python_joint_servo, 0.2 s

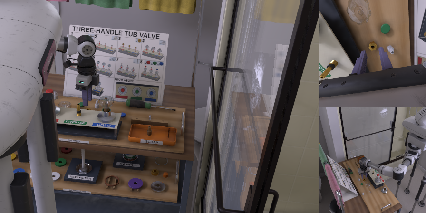R joints -25 97 97 104 85 82 -153, 685 -218 912, 0 1 -100, 97 -26 0, 31. Torso joints 669. Base. Camera -644 -339 1700, 85 -10 -52, -8 -99 7
arm.servo_j([-0.444, 1.687, 1.697, 1.822, 1.487, 1.426, -2.675])
arm.gripper.move(0.031)
torso.move(0.669)
base.move(0.000, 0.000, 0.000)

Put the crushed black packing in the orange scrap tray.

arm.servo_j([-0.466, 1.749, 1.623, 1.857, 1.412, 1.477, -2.662])
